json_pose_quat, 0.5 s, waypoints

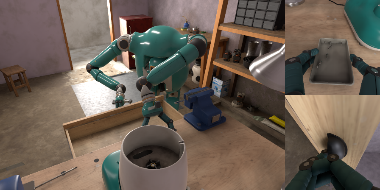R 435 -167 34, 91 29 -30, 28 9 96, 0, tips 0 4 137, 12 -31 60, -12 -31 59. L 723 157 194, 58 46 -67, 62 -78 0, 81, tips 0 52 145, 12 -43 147, -12 -50 147. Camera 1330 284 737, -83 -27 -49, -30 95 -3
{"right": {"position": [0.435, -0.167, 0.034], "rotation": [0.350, 0.477, 0.648, 0.479], "gripper": 0.000, "thumb": [0.000, 0.004, 0.137], "index": [0.012, -0.031, 0.060], "middle": [-0.012, -0.031, 0.059]}, "left": {"position": [0.723, 0.157, 0.194], "rotation": [0.132, -0.863, -0.302, -0.384], "gripper": 0.081, "thumb": [0.000, 0.052, 0.145], "index": [0.012, -0.043, 0.147], "middle": [-0.012, -0.050, 0.147]}}

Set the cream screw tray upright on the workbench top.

{"right": {"position": [0.433, -0.168, 0.035], "rotation": [0.350, 0.477, 0.649, 0.479], "thumb": [0.000, 0.012, 0.132], "index": [0.012, -0.002, 0.027], "middle": [-0.012, -0.003, 0.026]}, "left": {"position": [0.722, 0.157, 0.191], "rotation": [0.131, -0.862, -0.301, -0.385], "gripper": 0.067, "thumb": [0.000, 0.040, 0.145], "index": [0.012, -0.041, 0.147], "middle": [-0.012, -0.035, 0.146]}}
